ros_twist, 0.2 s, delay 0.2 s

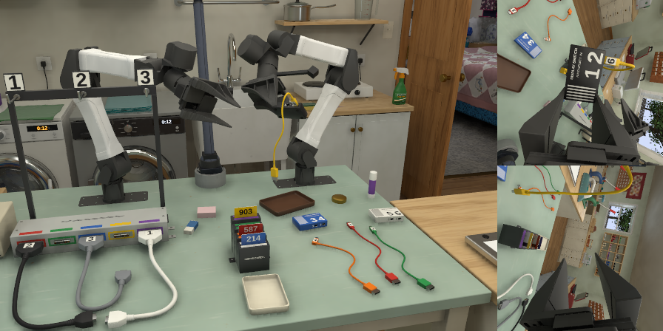R 322 18 308, 82 49 -29, 8 41 91, 50. L 243 156 297, 74 -25 -62, 42 -54 73, 50. Camera 1367 -162 586, -91 19 -36, 21 98 0

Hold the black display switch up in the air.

right_twist: {linear: {x: 0.008, y: 0.063, z: -0.017}, angular: {x: -0.10, y: -0.56, z: 0.04}}
right_gripper: {position: 0.050}
left_twist: {linear: {x: 0.067, y: -0.009, z: 0.027}, angular: {x: -0.43, y: 0.31, z: 0.43}}
left_gripper: {position: 0.039}
